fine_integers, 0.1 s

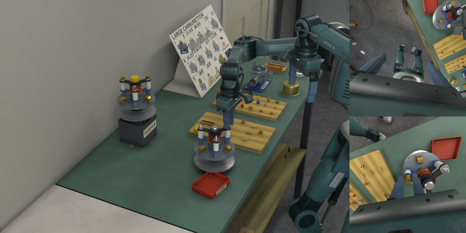R 486 -126 168, 0 0 -100, 76 65 0, 23. L 340 93 393, 0 0 -100, 0 -100 0, 110. Base. Camera 1136 1393 1198, -24 -82 -52, -96 29 -2
48637,-12580,16752,13158,28519,55,2301,33982,9311,39264,31396,-1,1,11000,0,0,0

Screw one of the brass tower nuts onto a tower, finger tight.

48492,-12830,16743,5880,30869,48,2301,33986,9315,39263,31396,0,2,11000,-7,-3,-1
